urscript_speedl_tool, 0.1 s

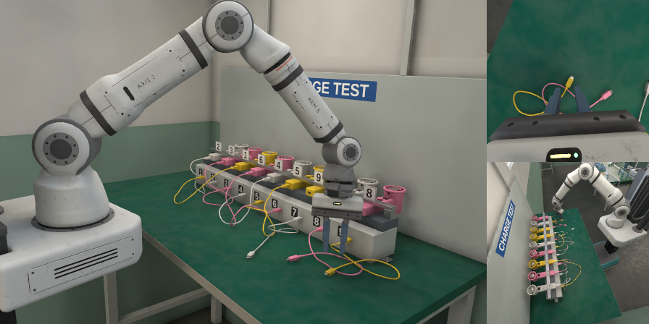R 219 409 876, -4 98 -17, -97 1 26, 26. Base. Camera 472, 1 23 97, 100 -2 0

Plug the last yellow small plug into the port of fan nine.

speedl(in_tool([0.017, 0.002, 0.032, -0.20, 0.01, 1.10]), a=5)
rq_move(195)
set_base([0.000, 0.000, 0.00])
